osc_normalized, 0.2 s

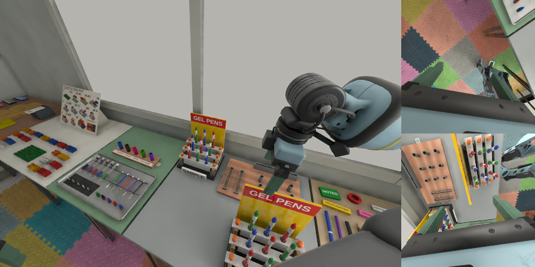R 326 -270 331, 6 7 -100, -81 58 0, 110. L 327 382 237, 1 0 -100, 0 -100 0, 110. Base. Head -16 36. Camera 120 -24 647, 78 -22 -59, -27 -96 0

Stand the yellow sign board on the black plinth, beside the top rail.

done
